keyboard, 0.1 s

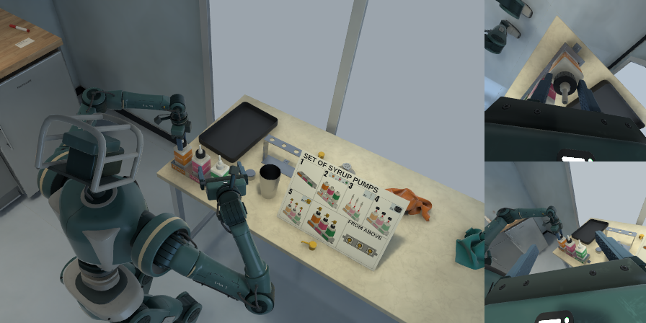R -54 976 864, -21 23 95, 98 3 21, 110. L -236 1267 1263, -1 100 -1, 13 1 99, 49. Base. Camera 1420, 1 74 68, 100 -1 0

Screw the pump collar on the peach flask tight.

L> x16
